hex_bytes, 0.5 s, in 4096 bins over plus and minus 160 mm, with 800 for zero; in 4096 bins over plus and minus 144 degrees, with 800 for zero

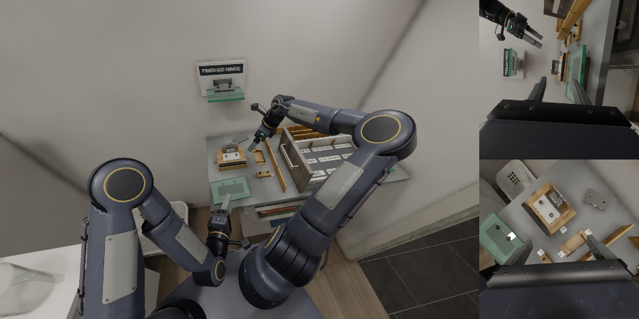R 72 496 565, -38 91 18, 42 0 91, 110. L -40 550 281, 18 17 97, 5 98 -18, 50. Base. Head -29 48. Camera 655, 0 74 67, 100 0 0

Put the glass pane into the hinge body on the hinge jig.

8008008008008008000007D49B68CE8008008008B5800800800800800
